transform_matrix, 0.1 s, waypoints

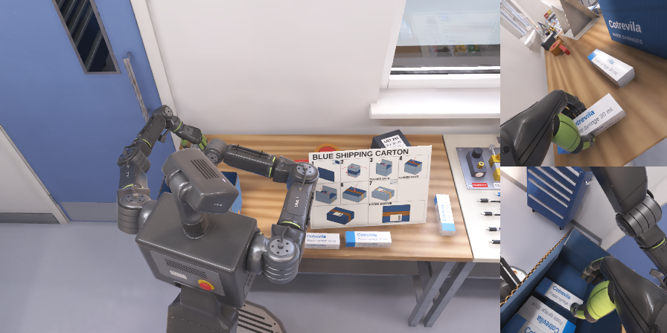R 300 188 992, -6 -10 -99, -27 96 -7, 50, tips 15 14 125, 21 79 126, 4 79 125, -13 79 121, -28 81 109. L 569 351 853, -1 3 -100, -23 97 3, 38, tips 16 -20 124, 21 -73 125, 4 -73 125, -13 -73 121, -27 -70 109. Base. Camera -472 -417 2331, 55 28 -79, 36 -93 -7
right matrix: -0.960 -0.272 -0.063 0.300 -0.266 0.959 -0.095 0.188 0.087 -0.075 -0.993 0.992; gripper: 0.050; thumb: 0.015 0.014 0.125; index: 0.021 0.079 0.126; middle: 0.004 0.079 0.125; ring: -0.013 0.079 0.121; little: -0.028 0.081 0.109
left matrix: -0.974 -0.228 -0.008 0.569 -0.228 0.973 0.026 0.351 0.002 0.027 -1.000 0.853; gripper: 0.038; thumb: 0.016 -0.020 0.124; index: 0.021 -0.073 0.125; middle: 0.004 -0.073 0.125; ring: -0.013 -0.073 0.121; little: -0.027 -0.070 0.109
base: 0.000 0.000 0.000

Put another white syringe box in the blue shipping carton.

right matrix: -0.982 -0.171 -0.077 0.307 -0.164 0.983 -0.088 0.147 0.091 -0.073 -0.993 1.046; index: 0.021 0.080 0.126
left matrix: -0.971 -0.237 -0.017 0.564 -0.238 0.971 0.033 0.347 0.009 0.036 -0.999 0.915; gripper: 0.024; thumb: 0.016 -0.040 0.120; index: 0.021 -0.062 0.123; middle: 0.004 -0.067 0.124; ring: -0.013 -0.071 0.121
base: 0.001 0.000 0.000
